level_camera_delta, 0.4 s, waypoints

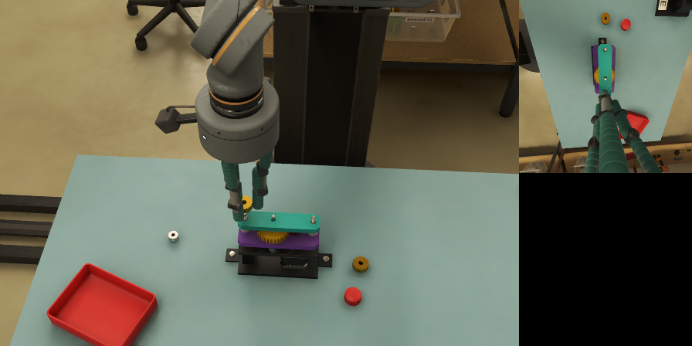R -38 716 560, 0 100 1, 61 0 -79, 23. Base. Camera 857, -2 76 65, 100 2 0

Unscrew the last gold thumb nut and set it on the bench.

R469488498500537500495
